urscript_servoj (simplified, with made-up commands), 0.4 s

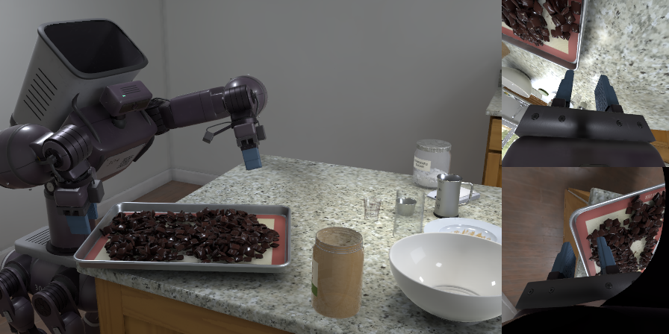R joints 108 107 -51 72 113 -112 -20, 672 -591 129, -11 25 -96, -36 89 27, 38. L joints 147 34 -77 71 89 -80 95, 823 -127 135, 35 -22 -91, -36 87 -34, 37. Torso joints 49. Camera 1459 -1389 592, -43 85 -31, 89 45 -1
right: servoj([1.8880, 1.8628, -0.8960, 1.2612, 1.9763, -1.9617, -0.3536])
right: rq_move(152)
left: servoj([2.5699, 0.6001, -1.3521, 1.2349, 1.5520, -1.3920, 1.6541])
left: rq_move(154)
set_torso([0.049])

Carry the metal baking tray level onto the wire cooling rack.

right: servoj([1.9088, 1.8892, -0.8658, 1.2825, 1.9888, -2.0113, -0.3293])
left: servoj([2.5937, 0.6373, -1.3297, 1.2766, 1.5711, -1.4315, 1.6645])
